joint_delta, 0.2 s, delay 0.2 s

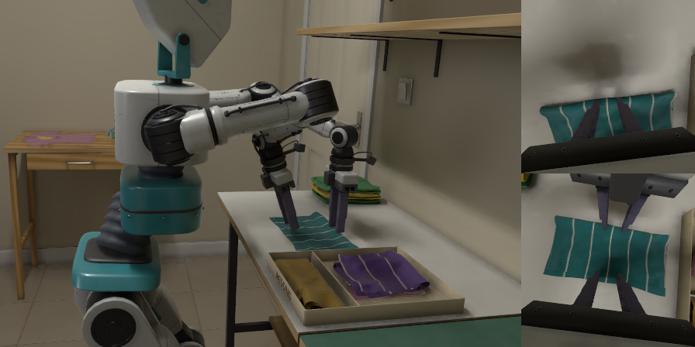R joints 106 2 -111 108 -101 70 -74, 401 42 41, 32 1 -95, 4 -100 0, 41. L joints 98 9 -113 68 106 -74 56, 540 49 25, -1 -1 -100, 4 -100 1, 41. Torso joints 304. Base. Camera -19 -1304 513, 23 95 -23, 97 -22 5

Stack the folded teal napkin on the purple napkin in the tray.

R497504496504492494497500 L494501497502494507508496 B500500500
